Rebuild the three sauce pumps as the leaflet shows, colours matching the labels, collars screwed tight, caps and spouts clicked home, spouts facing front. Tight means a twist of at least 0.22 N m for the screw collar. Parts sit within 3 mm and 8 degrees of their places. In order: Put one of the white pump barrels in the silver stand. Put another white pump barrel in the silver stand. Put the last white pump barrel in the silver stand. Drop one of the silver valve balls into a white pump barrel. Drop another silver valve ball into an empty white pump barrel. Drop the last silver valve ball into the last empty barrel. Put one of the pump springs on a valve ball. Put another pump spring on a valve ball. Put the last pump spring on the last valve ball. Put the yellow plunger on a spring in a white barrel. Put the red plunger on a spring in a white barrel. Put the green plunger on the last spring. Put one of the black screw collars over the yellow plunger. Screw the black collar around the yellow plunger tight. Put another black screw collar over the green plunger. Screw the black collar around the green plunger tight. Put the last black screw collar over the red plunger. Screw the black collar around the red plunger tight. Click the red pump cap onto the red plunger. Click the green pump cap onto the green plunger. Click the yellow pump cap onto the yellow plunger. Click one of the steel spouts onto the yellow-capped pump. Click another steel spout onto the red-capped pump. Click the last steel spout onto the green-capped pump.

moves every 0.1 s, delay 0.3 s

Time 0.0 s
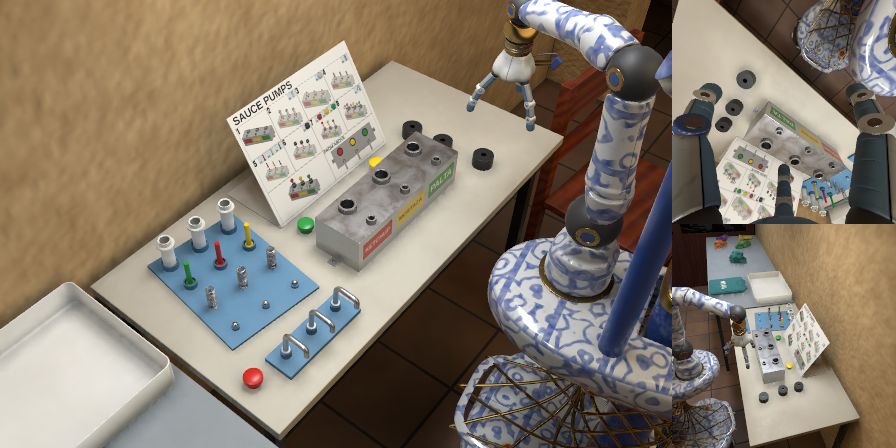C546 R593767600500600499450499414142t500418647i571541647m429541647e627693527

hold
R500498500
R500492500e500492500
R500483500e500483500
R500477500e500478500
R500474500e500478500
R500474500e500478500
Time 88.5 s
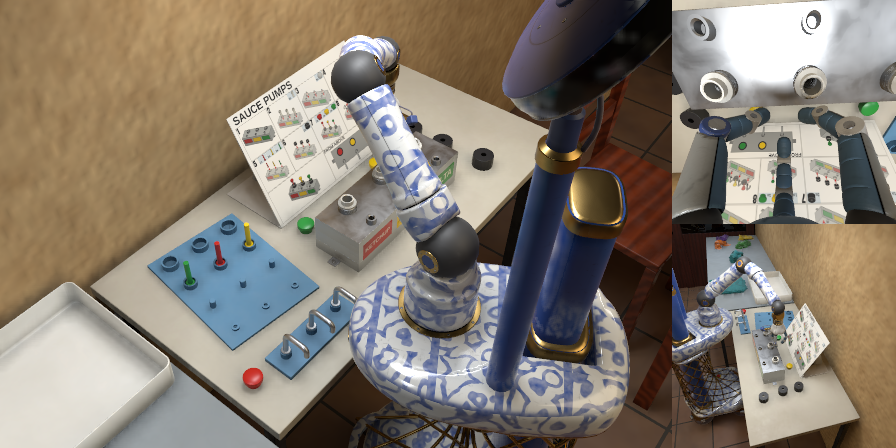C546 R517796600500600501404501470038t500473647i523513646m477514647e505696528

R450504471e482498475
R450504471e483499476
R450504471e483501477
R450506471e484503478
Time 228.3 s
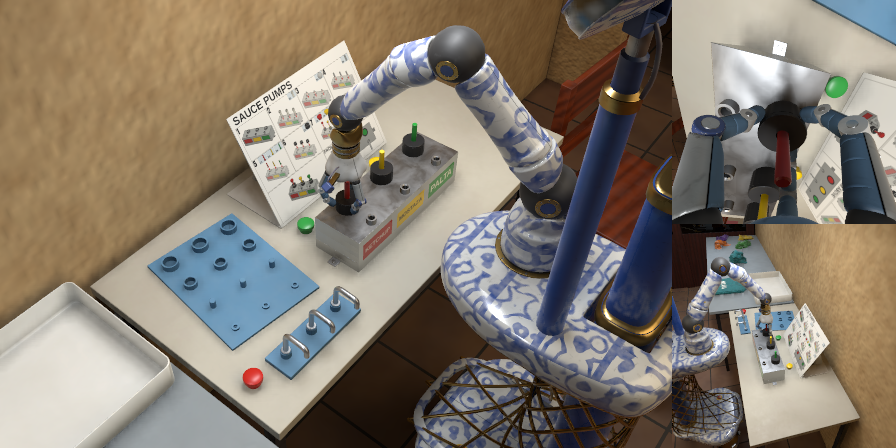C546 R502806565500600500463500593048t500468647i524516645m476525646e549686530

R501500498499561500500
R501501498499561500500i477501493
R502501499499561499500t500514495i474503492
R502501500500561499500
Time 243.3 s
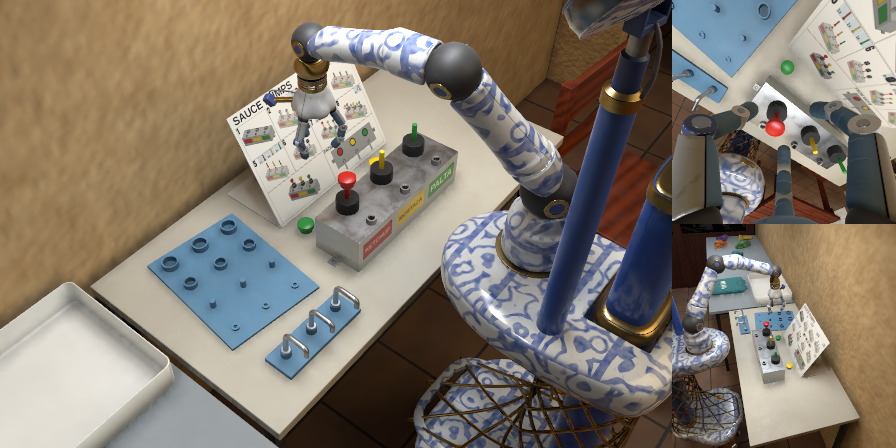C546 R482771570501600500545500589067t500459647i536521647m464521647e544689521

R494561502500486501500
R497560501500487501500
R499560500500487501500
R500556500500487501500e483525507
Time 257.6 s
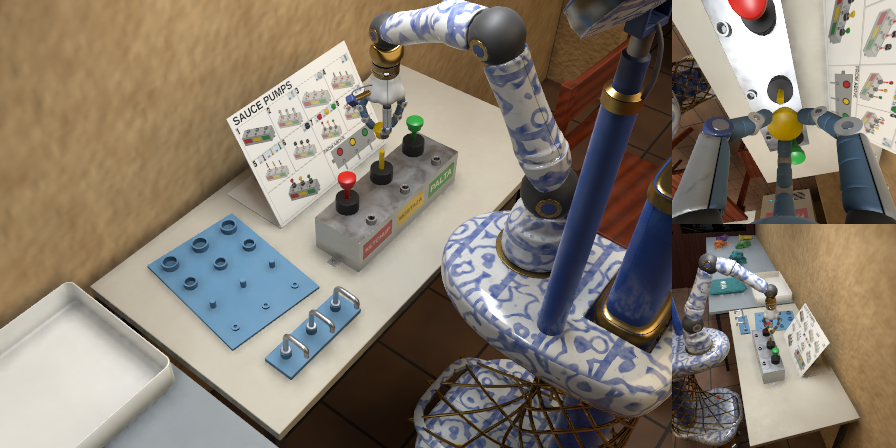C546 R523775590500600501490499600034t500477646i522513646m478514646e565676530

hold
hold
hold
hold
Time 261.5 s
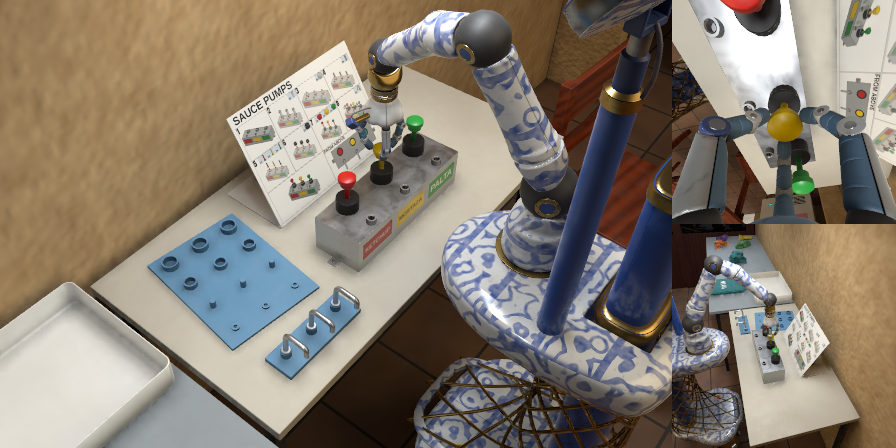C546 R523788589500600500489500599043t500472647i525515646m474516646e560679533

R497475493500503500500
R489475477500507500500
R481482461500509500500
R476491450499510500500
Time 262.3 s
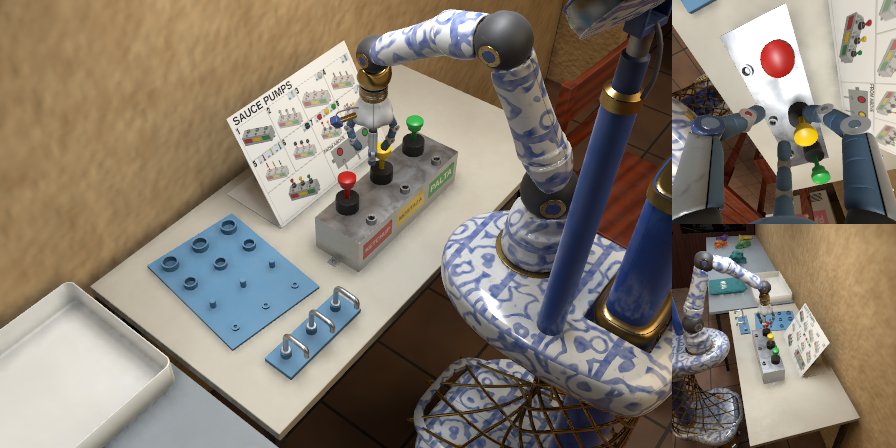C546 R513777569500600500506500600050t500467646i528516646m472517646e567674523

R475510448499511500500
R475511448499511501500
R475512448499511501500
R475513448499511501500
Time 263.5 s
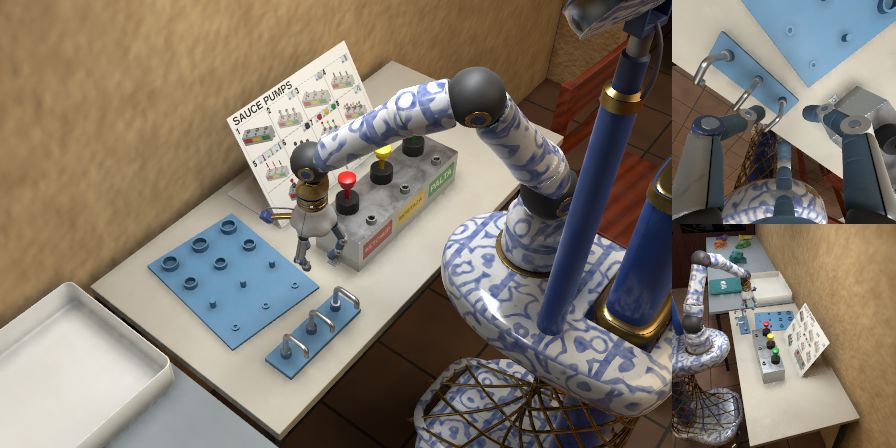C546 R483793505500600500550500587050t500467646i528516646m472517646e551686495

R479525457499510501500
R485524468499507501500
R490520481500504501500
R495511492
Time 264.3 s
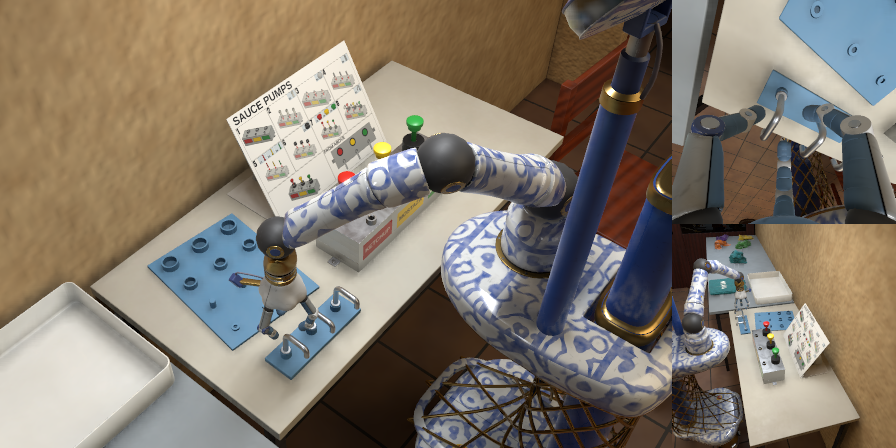C546 R471808479500600501565499576050t500467646i528516646m472517646e541703480

hold
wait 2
R499504501499500500500t500505500i496498500m504497500
R499509502
R499517502t500505500i496498500
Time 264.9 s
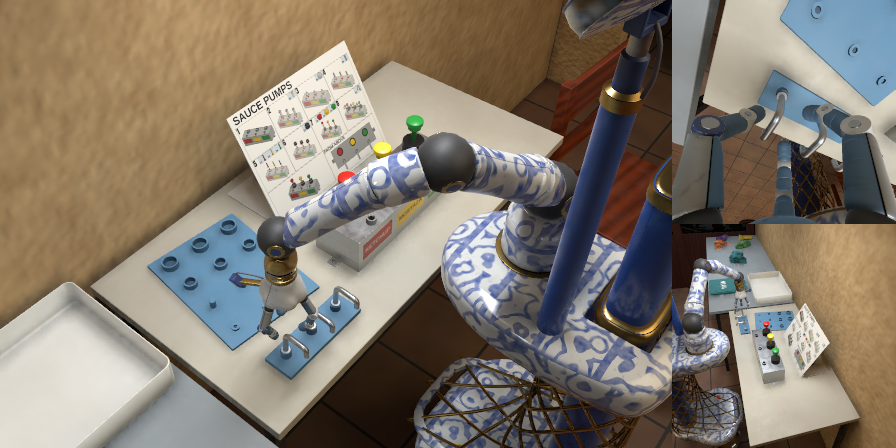C546 R471808480500600500565500576050t500467646i528516646m472517646e541702480

R499522501t500505500i496498500m504498500
R499525499t500505500i496498500m504498500
R499524498t500505500i496498500m504498500
R499521498t500505500i496498500m504498500
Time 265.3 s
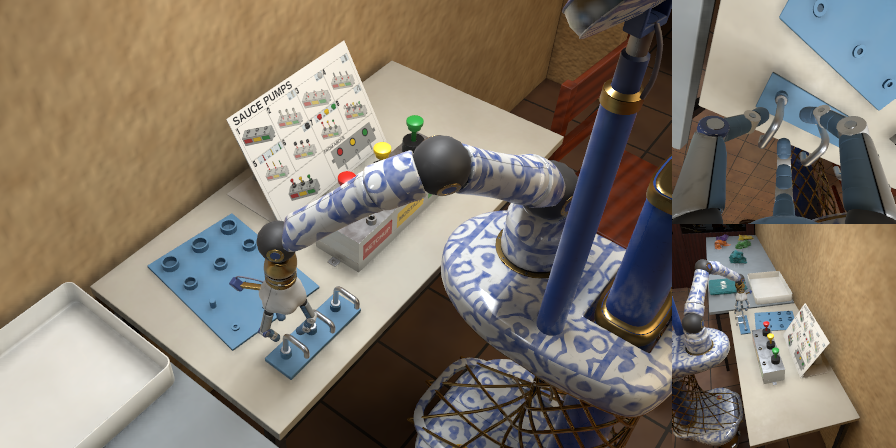C546 R471814480500600500565500576039t500473646i524514646m476514646e539706480

R498518498t500505500i496498500m504498500
R498514498t500505500i496498500m504498500
R499510499t500505500i496497500m504498500
Rt500505500i496497500m504498500
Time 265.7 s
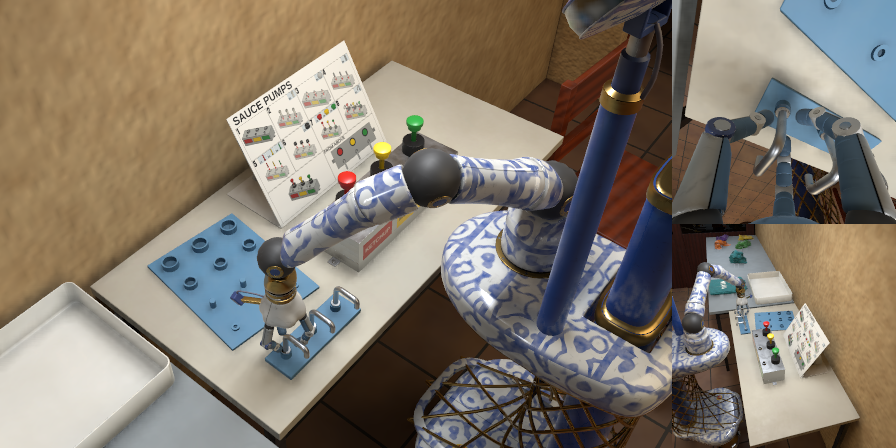C546 R470823479500600500565500576028t500480646i520512646m480511646e535711479

R500501500t500505500i496497500m504497500
Rt500505500i496498500m504497500
Rt500505500i496498500m504497500
Rt500505500i496498500m504498500
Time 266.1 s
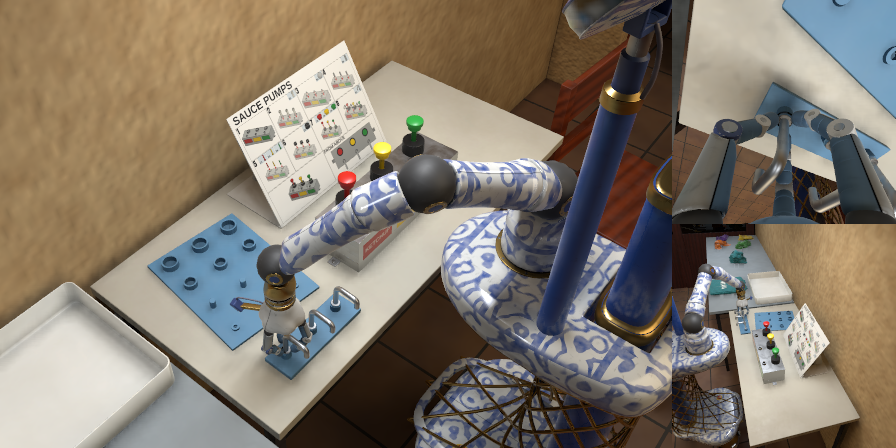C546 R470826479500600500565500576017t500486646i515509647m485509647e534713479

Rt500499500i496498500m501500500
Rt500499500i496497500
Rt500504498i497498498m504497498
Rt500508497i493496496m509495496
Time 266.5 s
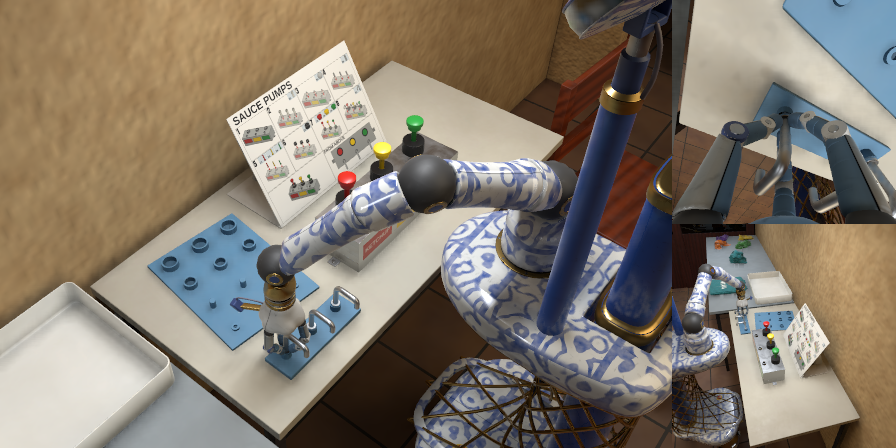C546 R470826479500600500565500576010t500489647i511507647m487507647e534713479

hold
hold
R500500500500501498500
R499499500500501496500
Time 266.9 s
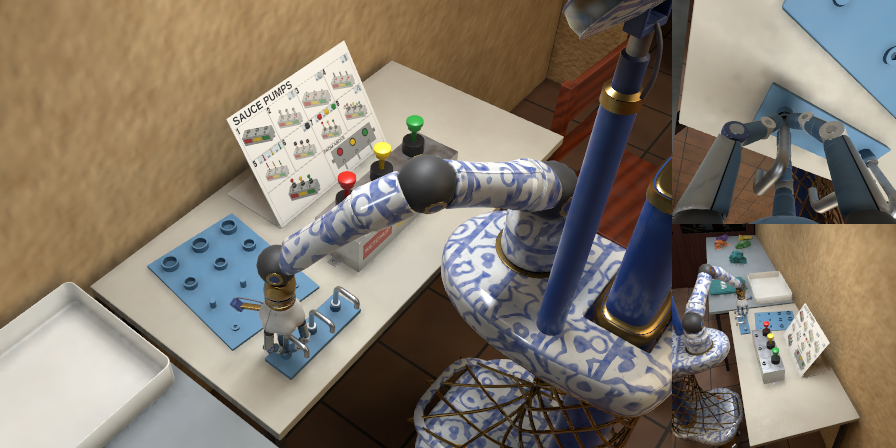C546 R470826479500600500565500576008t500490647i510506647m488507647e534713479

R499498500500500497500
R499495500
R500492500
R500489500
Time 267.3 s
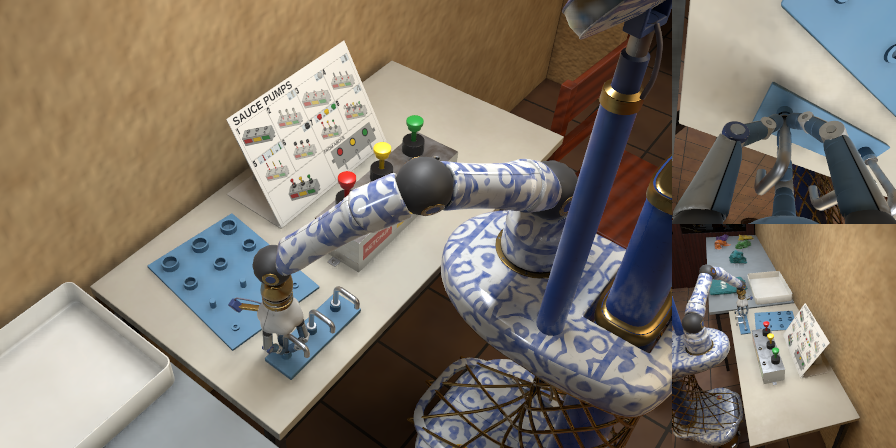C546 R470826479504600500566498575008t500490647i510506647m488507647e533714479

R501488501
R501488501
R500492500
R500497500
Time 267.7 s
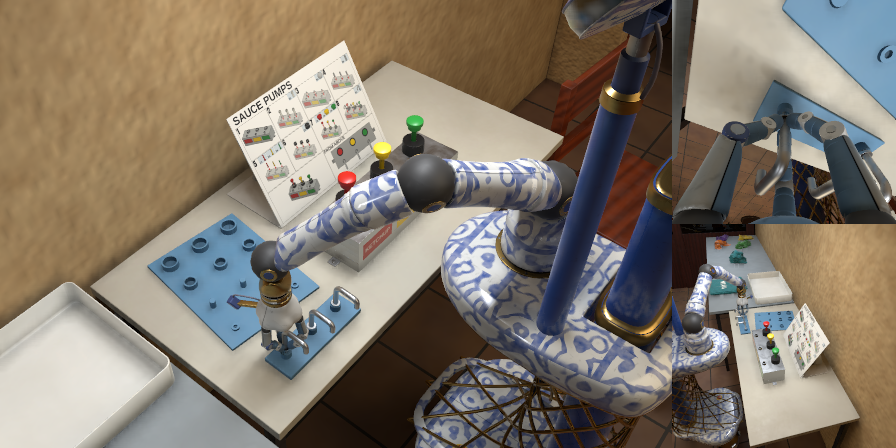C546 R470822479503600500565498576008t500490647i510506647m488507647e534712480

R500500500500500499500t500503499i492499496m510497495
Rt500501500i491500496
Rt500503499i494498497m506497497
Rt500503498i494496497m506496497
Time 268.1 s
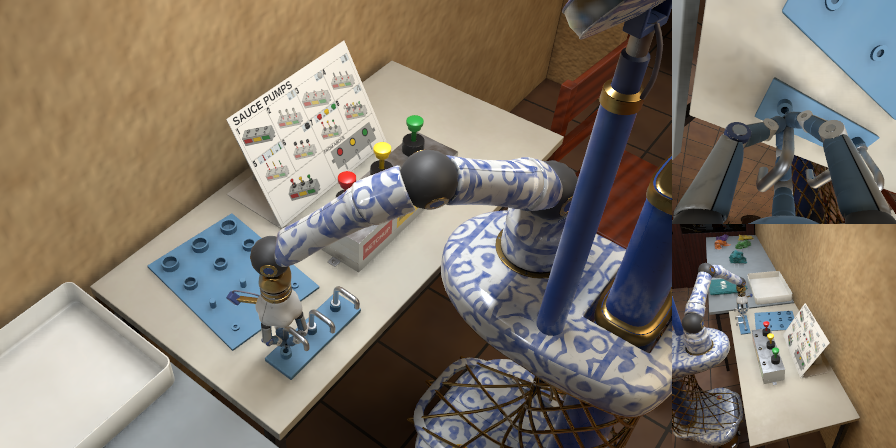C546 R470820479504600500565498576001t500495645i509504646m490505646e535711480

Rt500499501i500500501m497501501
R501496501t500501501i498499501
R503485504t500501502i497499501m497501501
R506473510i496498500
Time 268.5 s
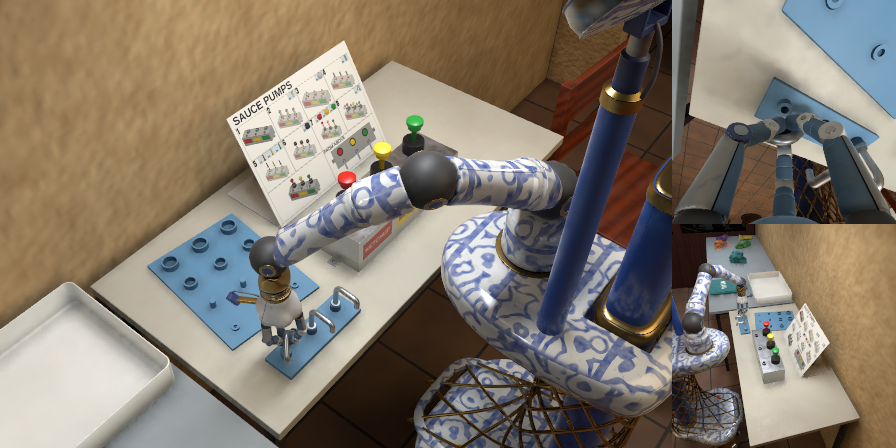C546 R470820479504600500565497576000t500495645i508505646m492505645e535712480

R513465519500500501500t500500499i498499499
R519463528t500506496i491495494m508496496
R524465535t500511493i484491489m515492491
R526469539t500517489i478487483m521488485
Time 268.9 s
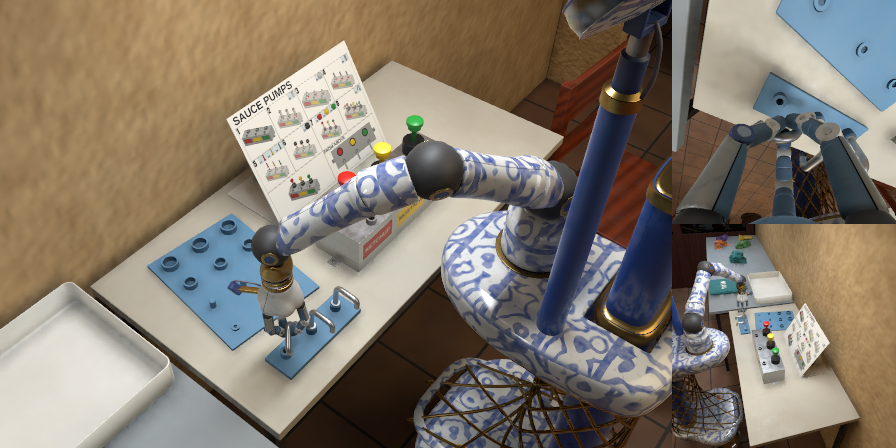C546 R472811483503600499566498575003t500495647i508505648m489506646e539704482

R528473541t500518488i476485481m521487484
R529475542501500500500t500519488i476485480m521487484
R530478543
R530480544
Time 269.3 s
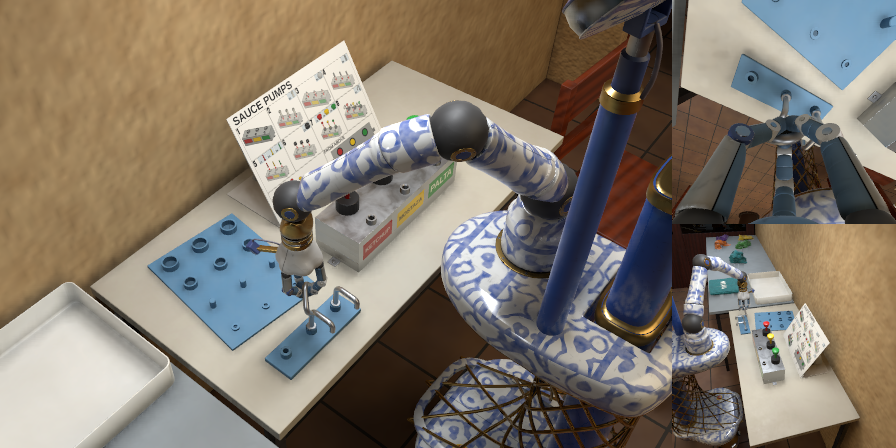C546 R482798498502600499566499575000t500496645i506505646m494505644e549690491

R529483544
R530484544500499500500
R531486545
R531487546
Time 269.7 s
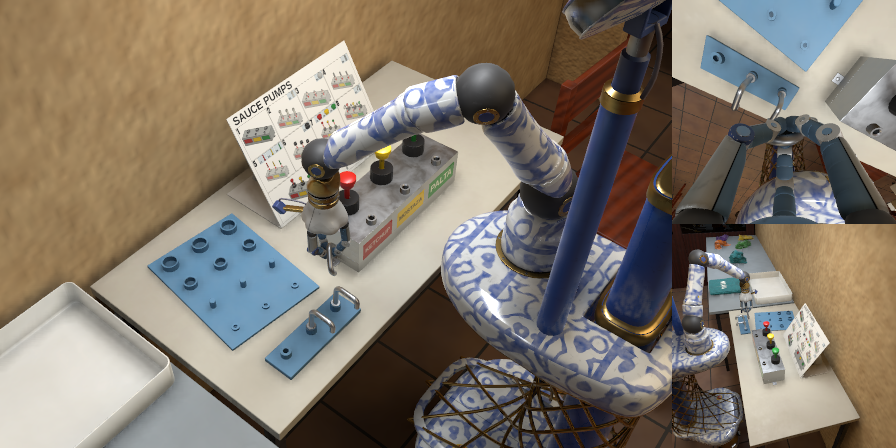C546 R494789516502600500566499575000t500497645i506505646m494505644e559680500

R530489546e519490516
R531490546501500500500
R531492546
R531494546
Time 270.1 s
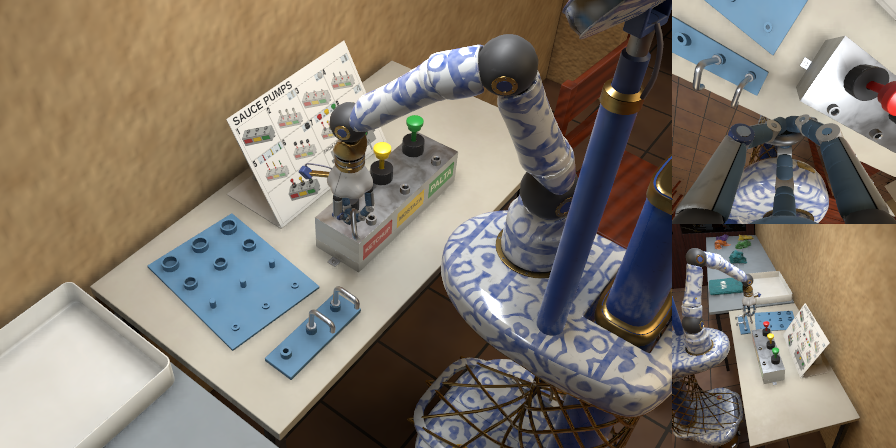C546 R507784535501600499565500576000t500497645i506505646m494505644e568674509

R531496546
R531499545
R531503546501500500500
R530508545
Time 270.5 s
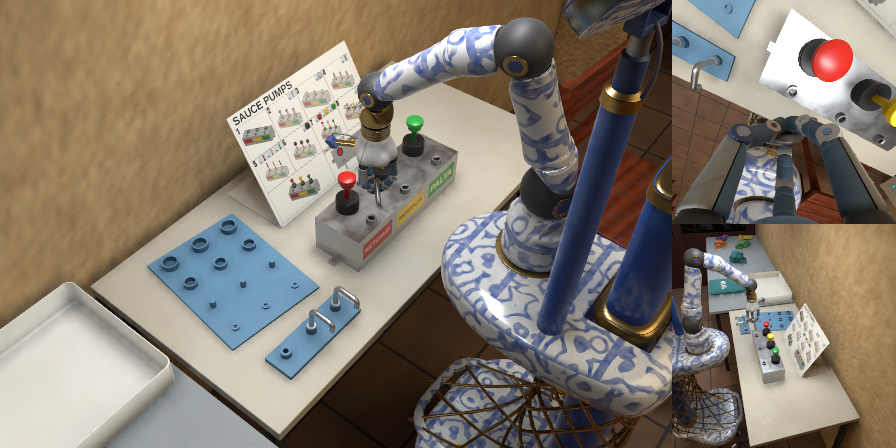C546 R520781554500600499565500576000t500497645i506505646m494505644e574672516

R528517541
R524523535
R515525523
R507521511
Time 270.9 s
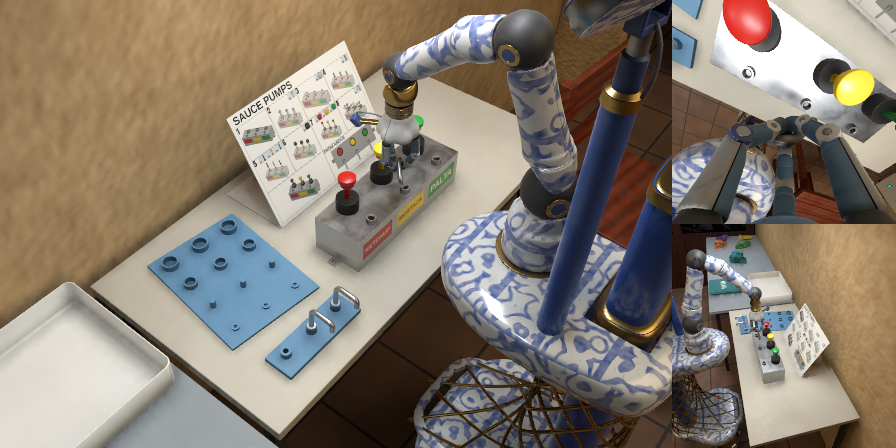C546 R532785572500600499565501576000t500497645i506505646m494505644e572672522

R502512503
hold
R500500500500500501500
hold
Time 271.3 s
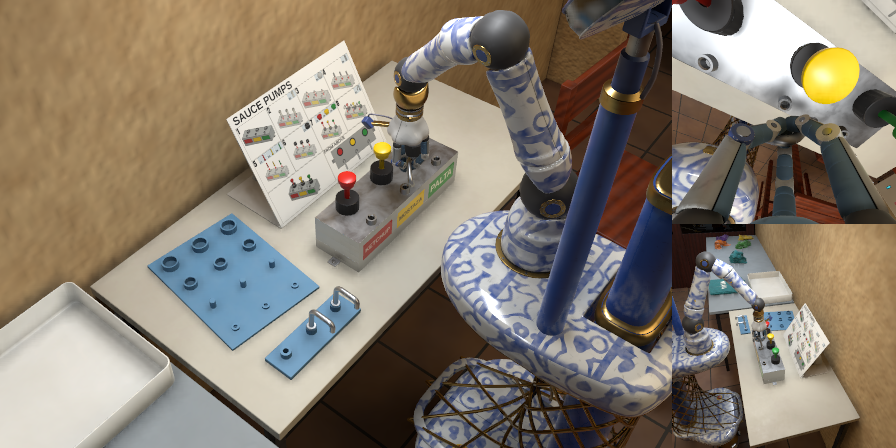C546 R536793579501600500565500576000t500497645i506505646m494505644e565676526

hold
hold
hold
R496488494499499500500
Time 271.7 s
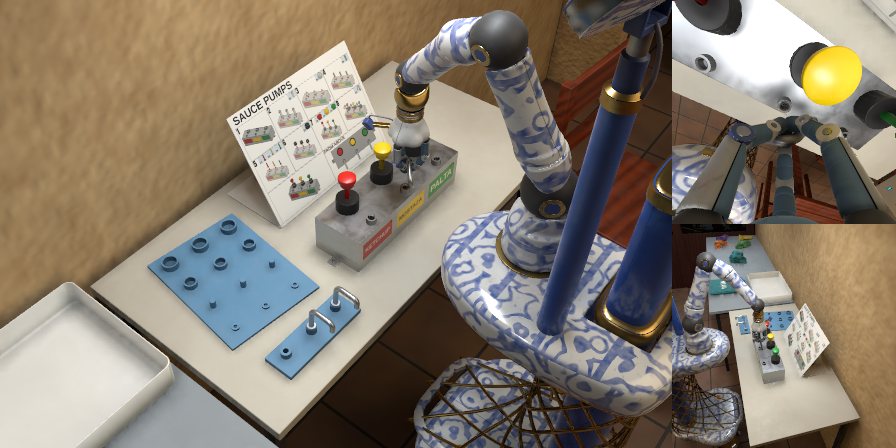C546 R536794579500600500565500576000t500497645i506505646m494505644e565675526

R491478487497497500500
R486476478495497501500
R482480471495497501500
R478485467495496501500
R477488465494496501500
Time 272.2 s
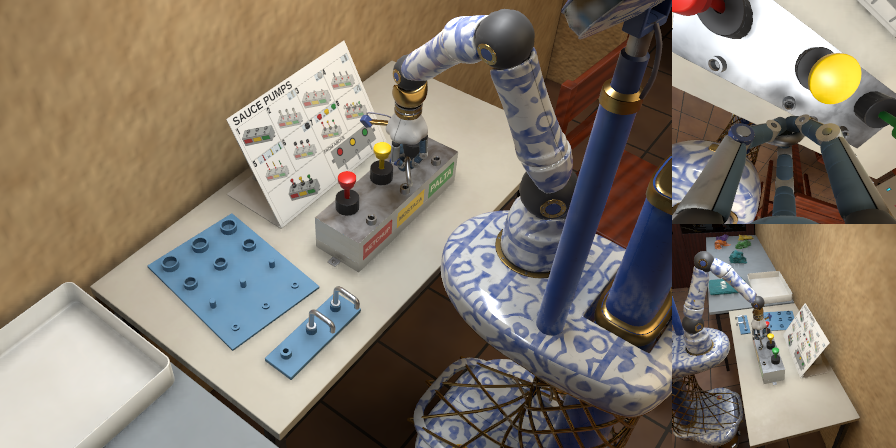C546 R534788575499600497563503578000t500497645i506505646m494505644e570673524

R476491464494497501500
R476492464494497501500
R477494464494496501500
R477496465494496501500e493502491
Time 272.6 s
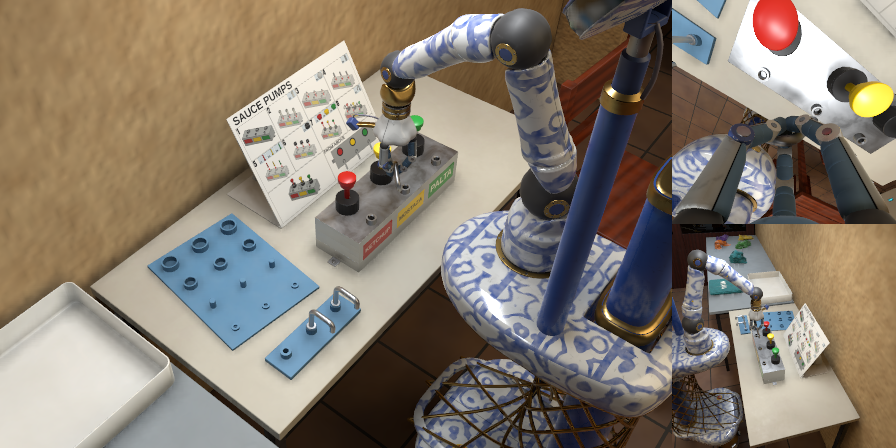C546 R525782561498599490559509580000t500497645i506505646m494505644e573672521

R476497464494497502500
R476498464494497502500
R476499464494496502500
R476500464494496502500
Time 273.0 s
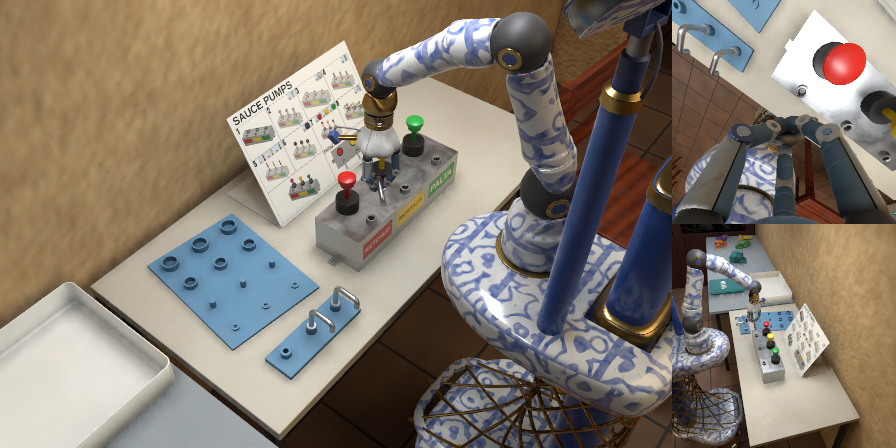C546 R515780546498598482555516582000t500497645i506505646m494505644e571673517

R476501464494497502500
R477502464494497502500
R477503464495497502500
R476504464495497503500
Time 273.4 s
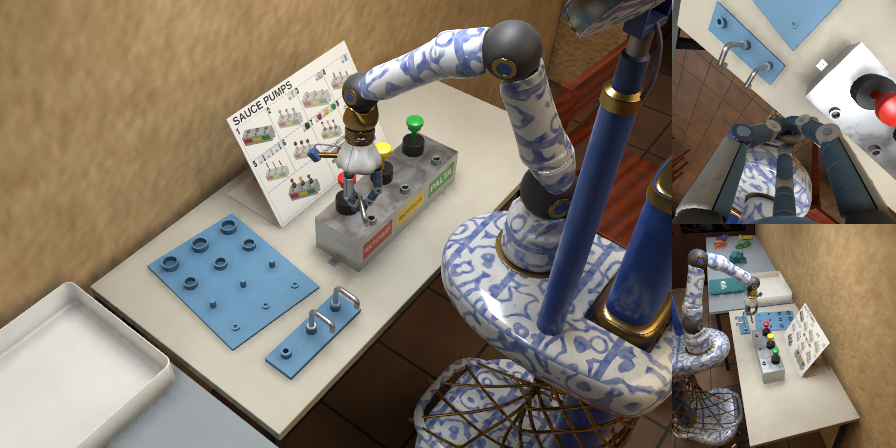C546 R505779530497597474550524583000t500497645i506505646m494505644e567674514

R476505465494497503500
R476506465494496503500
R476508465494496502500
R477510464494497502500e481512489
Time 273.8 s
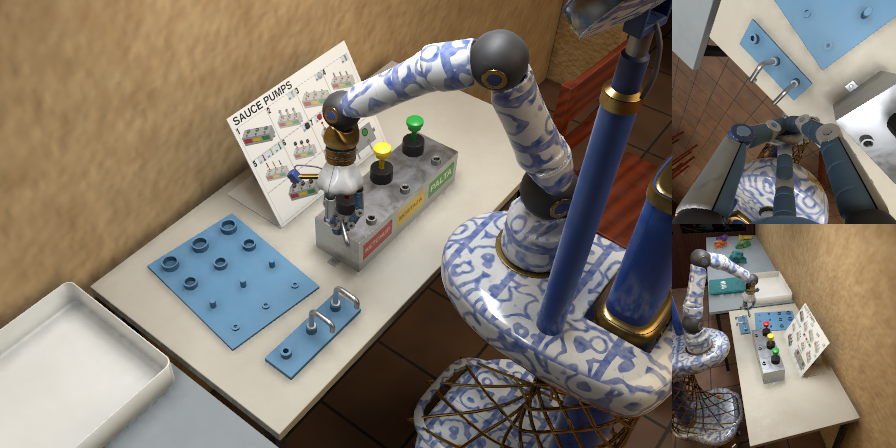C546 R495781514496594467545531583000t500497645i506505646m494505644e561677511

R477511465494497503500
R477513466495497503500
R478515468495497503500
R478518468494497503500
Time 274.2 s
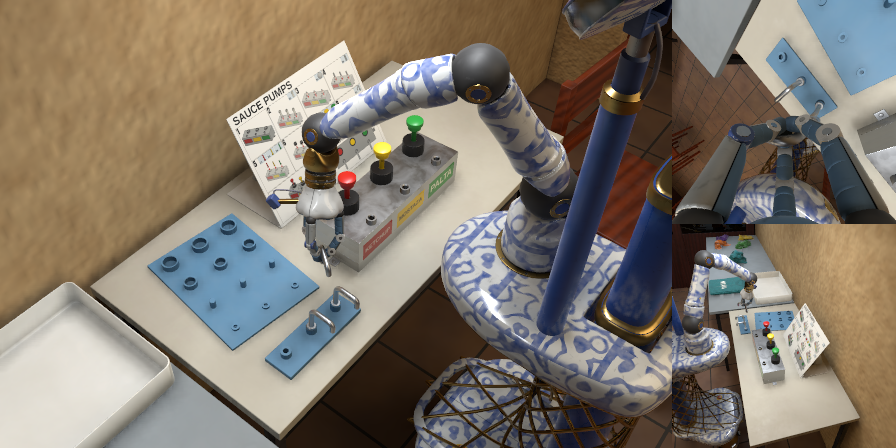C546 R485785499496591459540539583000t500497645i506505646m494505644e553682507

R479522470494497503500
R481526472494498504500
R483531476495498504500
R487533481495497503500
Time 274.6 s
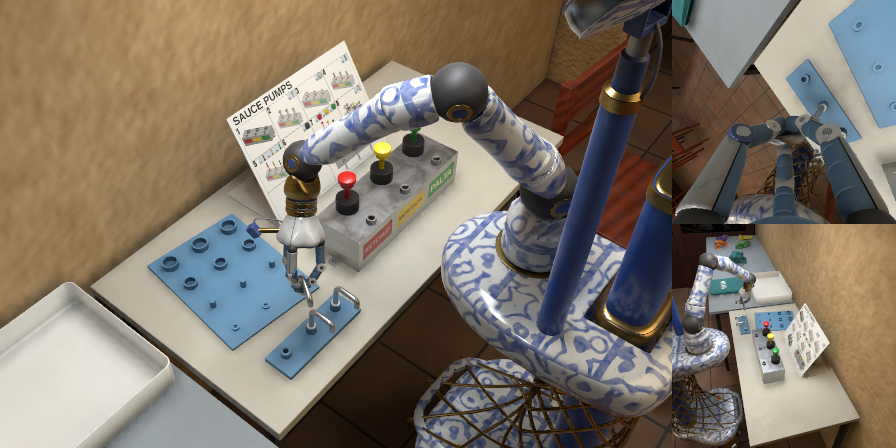C546 R476791485495588452535546582000t500497645i506505646m494505644e544690504

R491532489496498502500
R495526496498499502500
R499515499
hold
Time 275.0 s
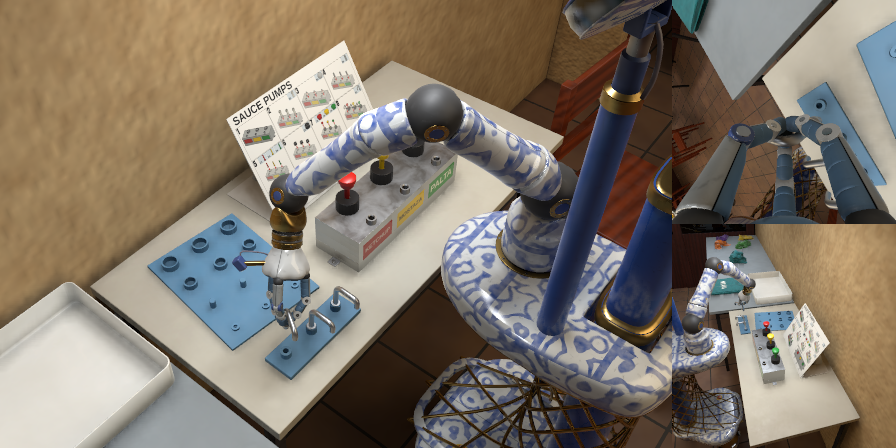C546 R470804475494584446529553579000t500497645i506505646m494505644e535699504

hold
hold
hold
hold
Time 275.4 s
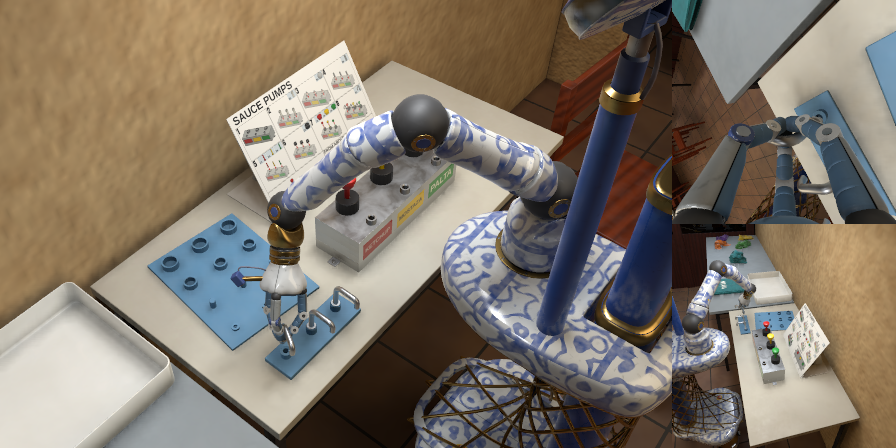C546 R469810474493583445528554579000t500497645i506505646m494505644e533701504

hold
R501503499
R502506498
R502508498e498504496
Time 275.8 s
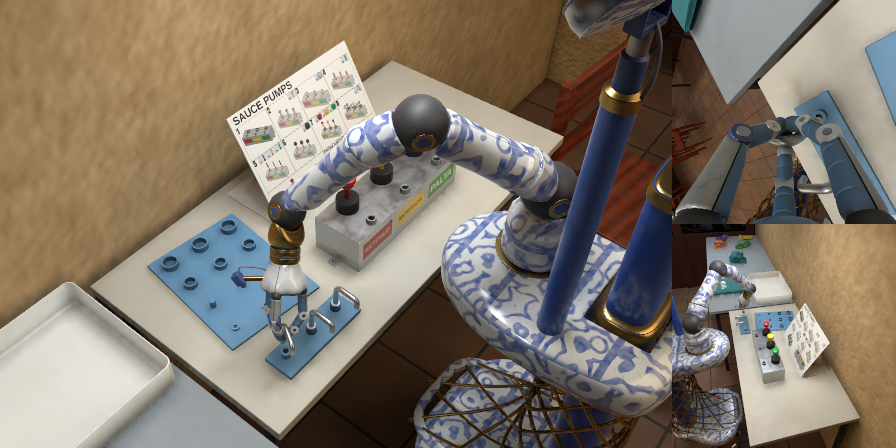C546 R469810474493583445528554579000t500497645i506505646m494505644e533701504

R502508498
R502508497
R502507498
hold
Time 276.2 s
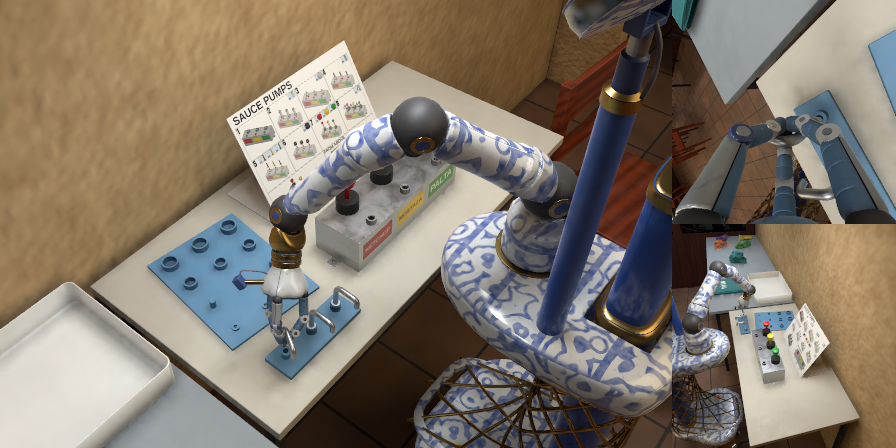C546 R470813473493583445528554579000t500497645i506505646m494505644e532703503

R500501500
hold
hold
hold
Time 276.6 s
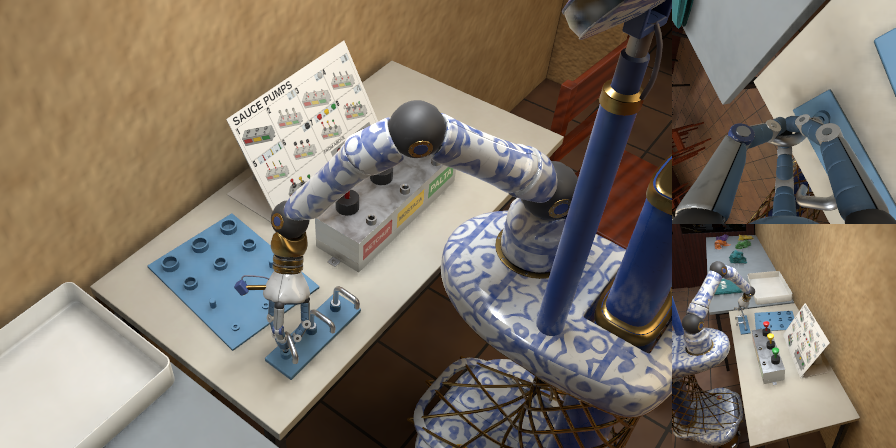C546 R471815473493583445528554579000t500497645i506505646m494505644e531704503

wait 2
R500500500
R501501501
R501502501
hold
R500502500
R500502500
